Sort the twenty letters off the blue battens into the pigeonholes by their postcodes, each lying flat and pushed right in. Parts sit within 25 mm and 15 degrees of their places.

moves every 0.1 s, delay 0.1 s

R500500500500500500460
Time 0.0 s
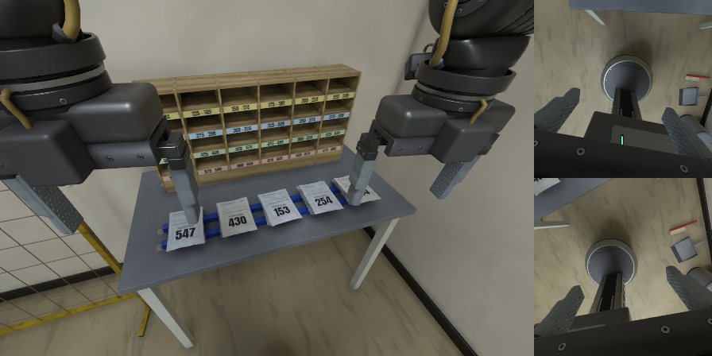C540 R542558305500600500599500511110e605494296 L464550288500600500599500511110e401483272 E494540

R500500500500514500460e501493491 L500496500e500496494
R500500500500536500460e501483476 L499489500e501491484
R500499499500552500460e501483475 L497478500e503486475
R500499498500557500460 L496469500e507481465
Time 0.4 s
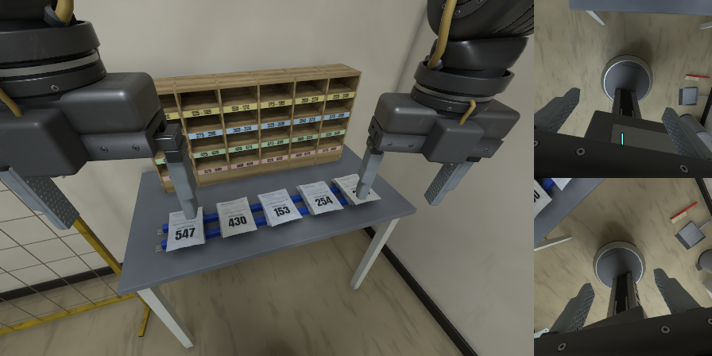C540 R542558305500600500598500479073e605491292 L464547288500600500599500511110e401481269 E494540

R500499499500557500460 L496468501e510482465
R501500501500557500466 L498475502e511486471
R500501501500558501500e501499497 L499486502e508491482
R500500501500558501500e501494490 L499494501
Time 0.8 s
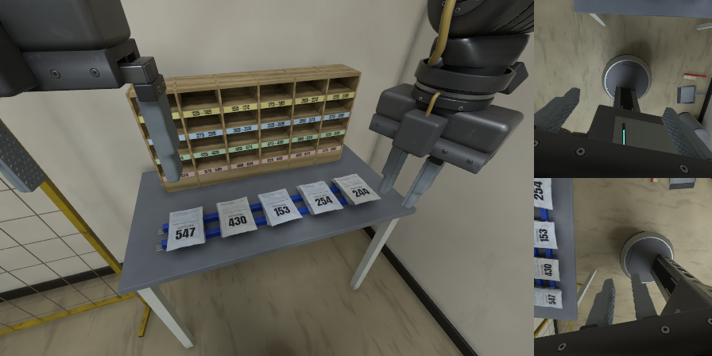C540 R542557305500600500552500414018e605488289 L463536289500600500599500511110e404474257 E494540

R500500500500558500500
R499499499500558500500e500497496
R499500499500557500500
R500500500500557500500
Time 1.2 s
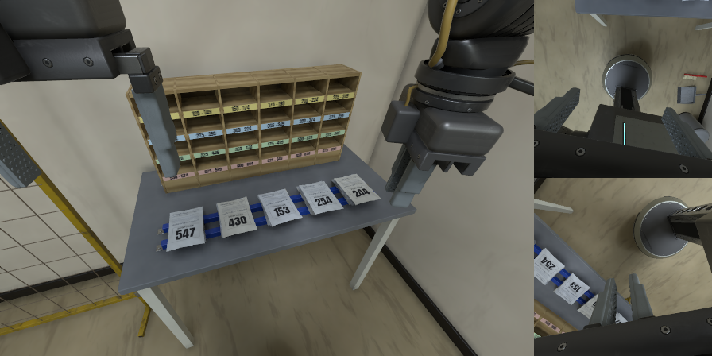C540 R542557305500600500472500404018e605487287 L463535289500600500599500511110e406474255 E494540

R501501501500558500500e501501500
R500500500500558500500
R500499499500557500500
R499499499500557500500e501500500
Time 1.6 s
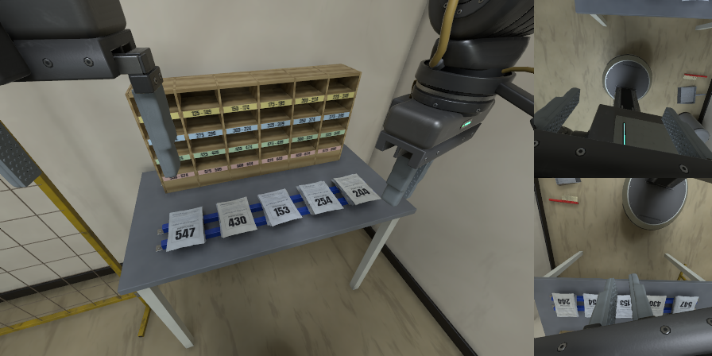C540 R542558305500600500411500455018e605487287 L463535289500600500599500511110e405473255 E494540

R500500500500557500500
R500500501500557500500
R500500500500558500500e501501500
R500500500500558500500
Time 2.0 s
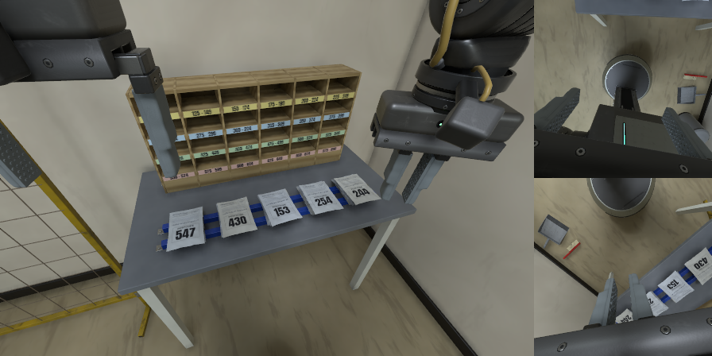C540 R542557305500600500406499534018e605488288 L463535289500600500599500511110e405473255 E494540

R500500500500557500500e500500499
R500500500500558500500
R500500500499557500500
R500500500499558501500e501500500
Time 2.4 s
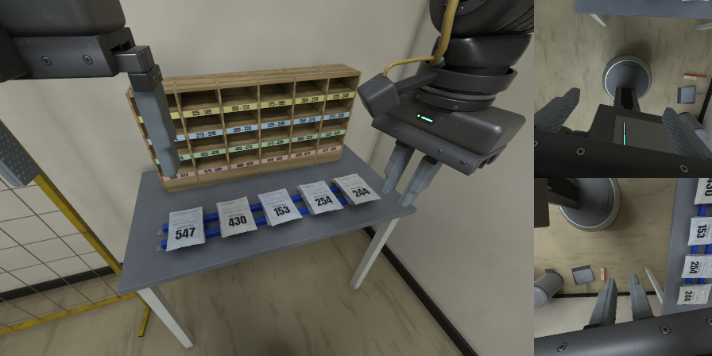C540 R542557305500600501461499592018e605488288 L463535289500600500599500511110e406473254 E494540

R500500500500557501500
R500500499500557500500
R500500499500557500500e499500501
R500500500499558500500
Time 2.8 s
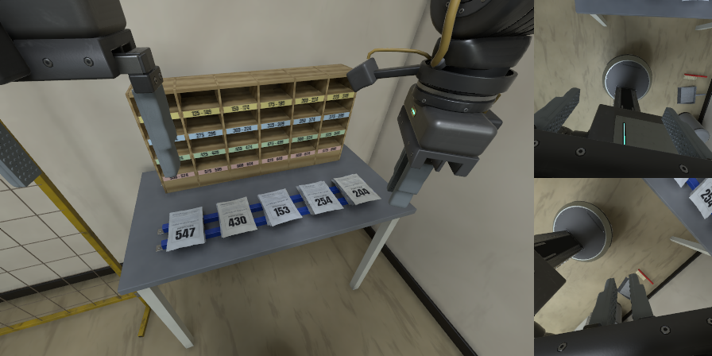C540 R542557305500600500541500591018e606488288 L463535289500600500599500511110e405473255 E494540

R497504504500543502500
R492511509502522504500
R485521517505508508500
R477531526508504512500e505519522
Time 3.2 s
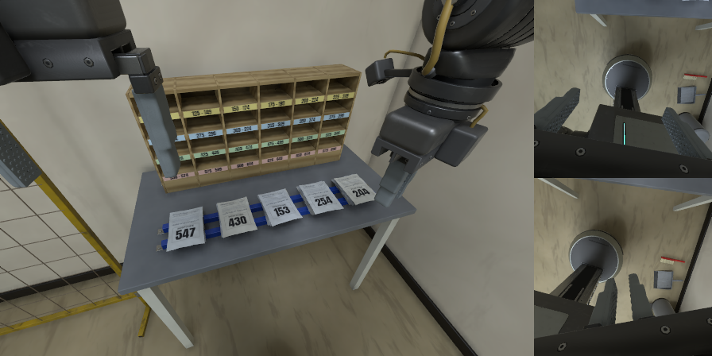C540 R540561308496600503580501560018e606490290 L463535289500600500599500511110e405473255 E494540

R473537531510504514500
R472539532511504516500
R476534527510504514500e500511511
R483525520508503511500e490481485
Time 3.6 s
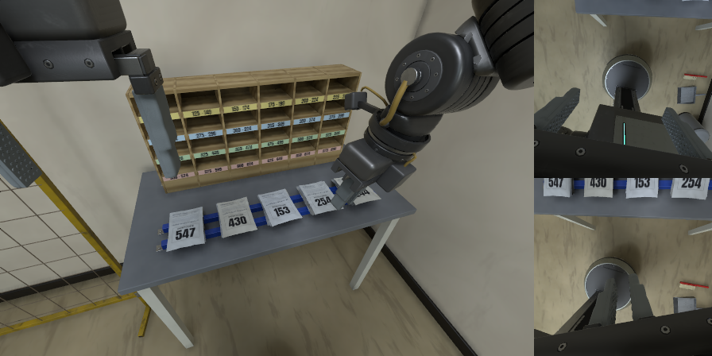C540 R529576320478596516583510556018e607499301 L463535289500600500599500511110e405473255 E494540

R488517514507503509500e481464471
R489513512506503508500e479469477
R489515515506504509500e477480489
R487522522508505512500e476492504
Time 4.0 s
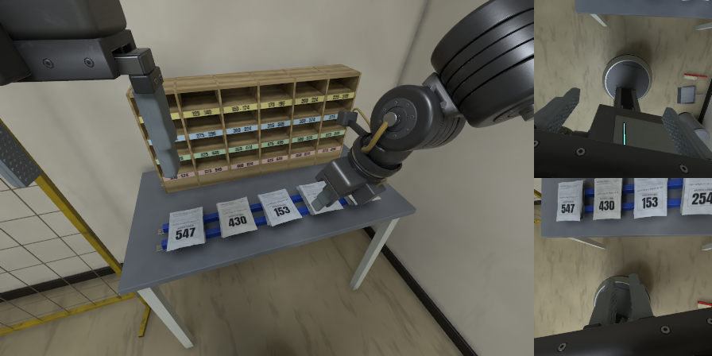C540 R524583326467591526584515552018e600489295 L463535289500600500599500511110e406473255 E494540

R486528526510507514500e482509522
R486529526510508515500e494528536
R487528525510509515500e507544545
R489526523511510515500e515556546
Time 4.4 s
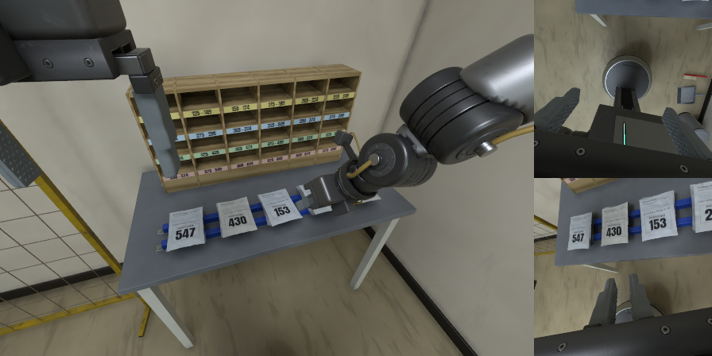C540 R518594336454579540585525546018e593492301 L463535289500600500599500511110e406473254 E494540

R491524522511511515500e518563542
R494522520510511514500e516563535
R496520519510511514500e517563528
R498518517510511514500
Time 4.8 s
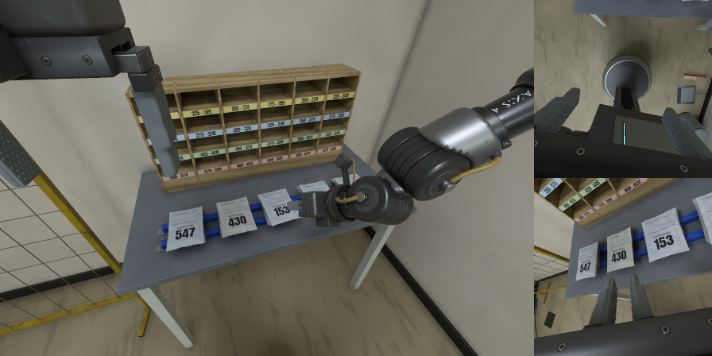C540 R514604344447563558585537537018e599515318 L463535289500600500599500511110e405473254 E494540

R501516514509512513500
R503512511507510510500
R504508508505508508500
R502505506505506507500
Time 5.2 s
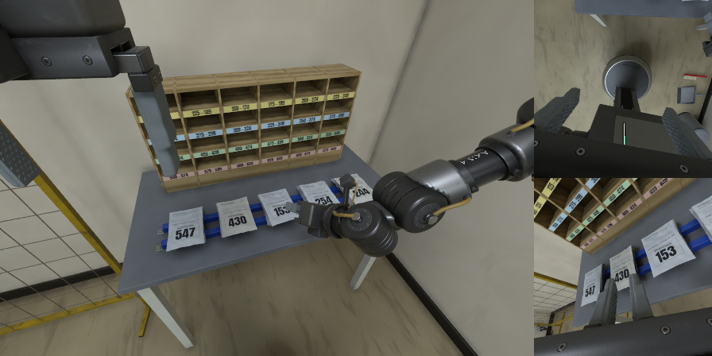C540 R514610350448547571583548529018e607543325 L463535289500600500599500511110e405473254 E494540

R501504505505506507500
R503503505504506506500
R504501505503505505500
R503500504504504504500
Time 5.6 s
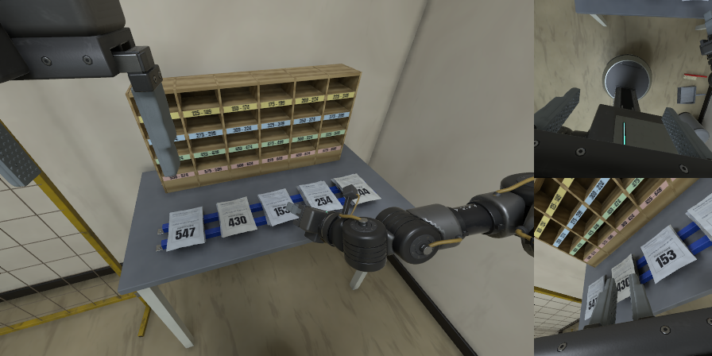C540 R515612352451540577581554524018e618575319 L463535289500600500599500511110e405473254 E494540

R503500504504505504500
R505501505504505505500
R506501507504506506500
R509502507504508507500
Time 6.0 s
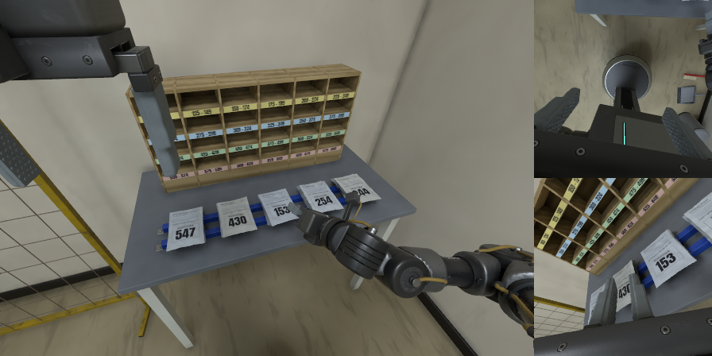C540 R516613353453534582579558521018e617609304 L463535289500600500599500511110e406473254 E494540

R512504507504510507500
R514505507505512508500
R516504506506514510500
R519505505506515512500
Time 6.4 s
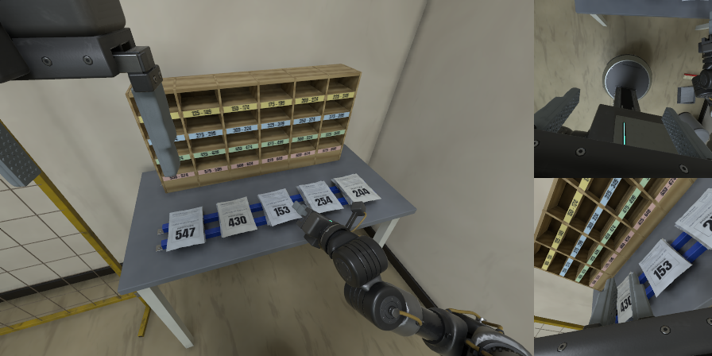C540 R520615355461525589574566513018e601638282 L463535289500600500599500511110e406473254 E494540

R520504504506516513500
R520504504506516513500
R520504503505516513500
R519503502505516513500
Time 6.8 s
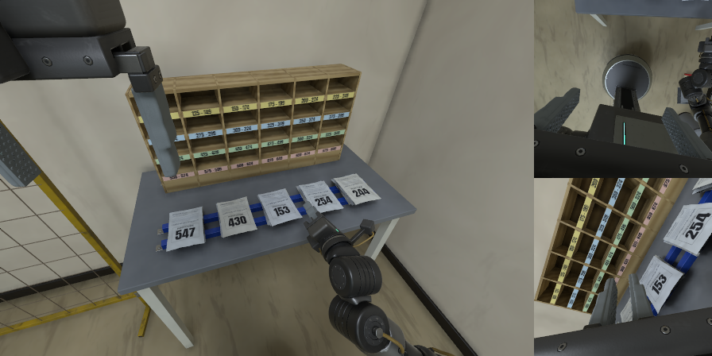C540 R529617356478514597563578504018e587649266 L463535289500600500599500511110e405473254 E494540

R519503502505516513500
R519504502505516512500
R519504501506515512500
R519505501505515513500
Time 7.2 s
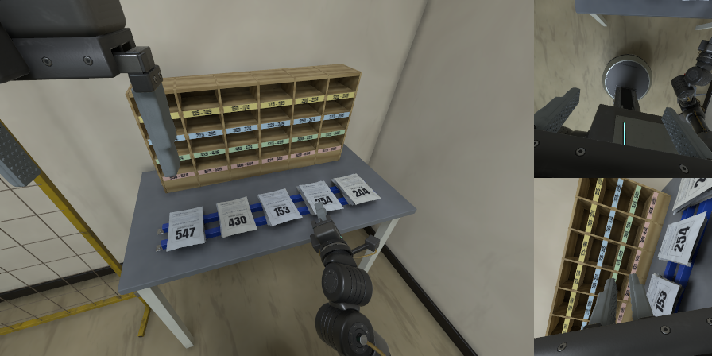C540 R537619357498505600548588497018e578653258 L463535289500600500599500511110e406473254 E494540

R520505501505515513500
R519505501505515513500e479502496
R519505500505515512500e479501498
R519504500505515512500
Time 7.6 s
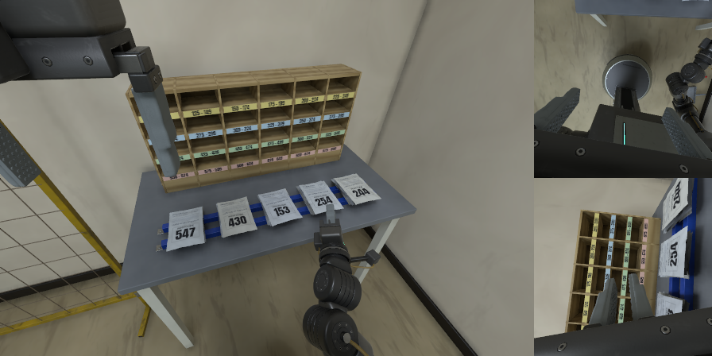C540 R545621358518499598530595495018e570654254 L463535289500600500599500511110e406473255 E494540

R519505500504515513500e470500495
R519506500504515513500e464500493
R518506499504515512500e465498494
R516506499504513511500e469497497
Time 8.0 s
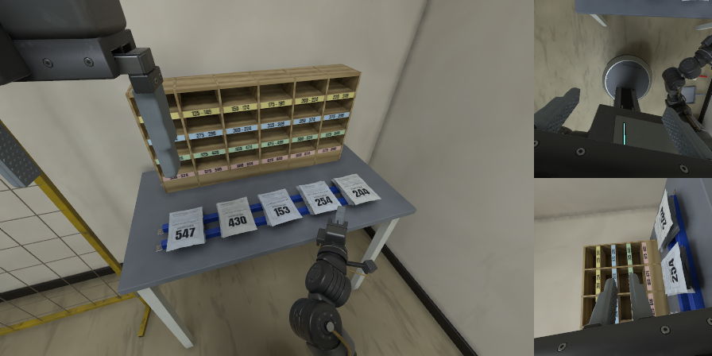C540 R552623358539499592511599497018e558654252 L463535289500600500599500511110e405473255 E494540

R513504500503510508500
R509503500502507505500
hold
hold
